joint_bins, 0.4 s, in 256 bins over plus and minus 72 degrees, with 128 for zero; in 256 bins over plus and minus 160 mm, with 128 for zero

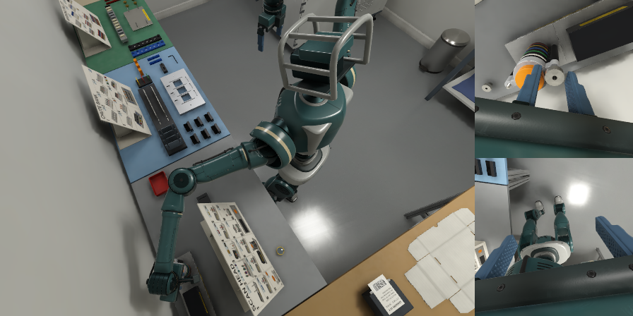R joints 154 35 -111 102 -37 99 -118, 324 -139 1352, 0 0 -100, 0 -100 0, 110. L joints 100 61 94 66 81 81 -92, 25 762 1028, 0 0 -100, -55 83 0, 34. Torso joints 487. Base. Camera -155 575 2004, 32 -31 -90, -76 -65 -5

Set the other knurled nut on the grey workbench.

128 128 128 128 128 128 128 255 133 128 128 127 123 126 45 44 128 128 128 128
